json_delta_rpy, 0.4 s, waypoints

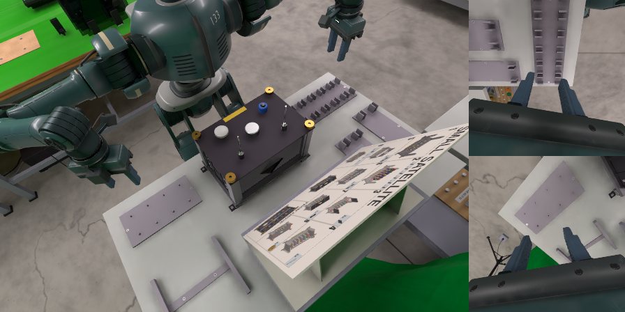R 317 -365 241, 0 0 -100, 52 86 0, 54. L 320 351 237, 0 0 -100, -97 23 0, 42. Base. Camera 731 -255 763, -49 23 -84, 57 81 -11

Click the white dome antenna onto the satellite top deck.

{"right": {"position": {"x": 0.4, "y": -2.1, "z": -2.9}, "rotation": {"roll": -0.3, "pitch": 0.0, "yaw": 0.0}}, "left": {"position": {"x": -0.2, "y": 0.3, "z": -0.3}}}
